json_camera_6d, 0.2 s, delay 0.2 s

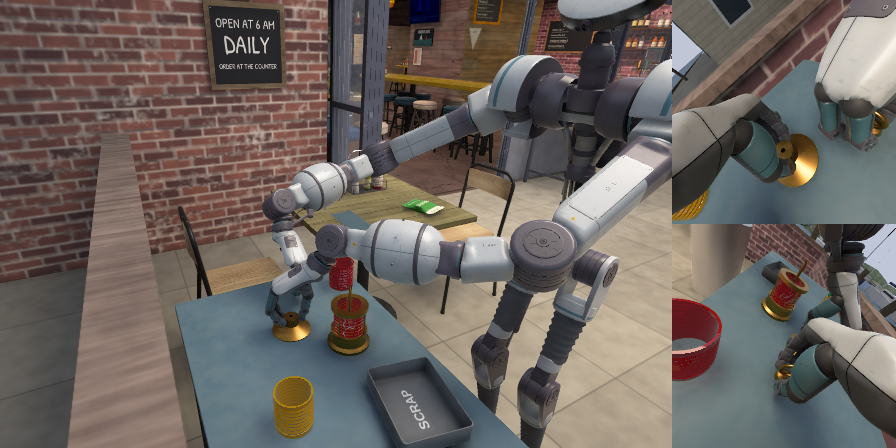R -116 187 1178, -2 92 39, 34 37 -86, 18, tips 22 38 153, 34 75 154, 9 76 154. L -120 244 1047, -1 91 41, 98 -7 19, 29, tips 22 -31 153, 34 -81 155, 9 -81 155. Camera 694, 2 -91 -41
{"right": {"position": [-0.116, 0.187, 1.178], "rotation": [0.942, -0.118, 0.315, 0.336, 0.373, -0.865], "gripper": 0.018, "thumb": [0.022, 0.038, 0.153], "index": [0.034, 0.075, 0.154], "middle": [0.009, 0.076, 0.154]}, "left": {"position": [-0.120, 0.244, 1.047], "rotation": [-0.204, -0.403, 0.892, 0.979, -0.072, 0.192], "gripper": 0.029, "thumb": [0.022, -0.031, 0.153], "index": [0.034, -0.081, 0.155], "middle": [0.009, -0.081, 0.155]}}

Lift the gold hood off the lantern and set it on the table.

{"right": {"position": [-0.116, 0.187, 1.178], "rotation": [0.942, -0.118, 0.315, 0.336, 0.373, -0.865], "gripper": 0.003, "thumb": [0.023, 0.051, 0.150], "index": [0.033, 0.069, 0.153], "middle": [0.008, 0.070, 0.152]}, "left": {"position": [-0.120, 0.244, 1.045], "rotation": [-0.204, -0.403, 0.892, 0.979, -0.073, 0.191], "gripper": 0.031, "thumb": [0.022, -0.030, 0.153], "index": [0.034, -0.082, 0.155], "middle": [0.009, -0.082, 0.155]}}
